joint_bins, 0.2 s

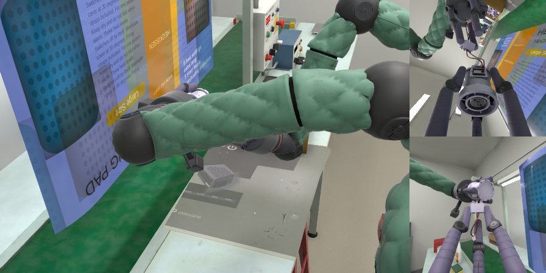R joints -19 37 25 104 137 98 -30, 530 156 466, 42 70 59, 60 -69 40, 25. L joints 17 24 9 70 53 95 -56, 569 192 528, 2 -97 -26, 59 22 -78, 48. Torso joints 231. Camera 259 896 937, 33 -78 -54, -93 -36 -5

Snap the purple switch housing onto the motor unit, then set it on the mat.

128 128 128 128 128 128 128 0 128 128 128 128 128 128 128 96 128
